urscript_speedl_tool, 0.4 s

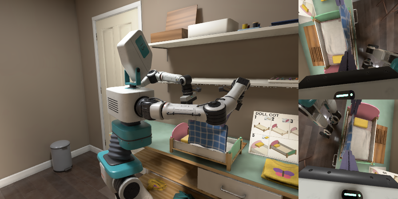R 413 345 1008, -22 92 32, 63 -11 77, 3. L 266 348 1128, 17 99 -1, -63 10 -77, 2. Base. Camera 610, -1 18 98, 100 4 0

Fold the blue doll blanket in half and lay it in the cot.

speedl(in_tool([-0.035, 0.055, 0.103, -0.05, 0.00, 0.00]), a=5) # right
rq_move(245) # right
speedl(in_tool([-0.021, -0.058, 0.106, 0.06, 0.06, 0.03]), a=5) # left
rq_move(255) # left
set_base([0.000, 0.000, 0.000])
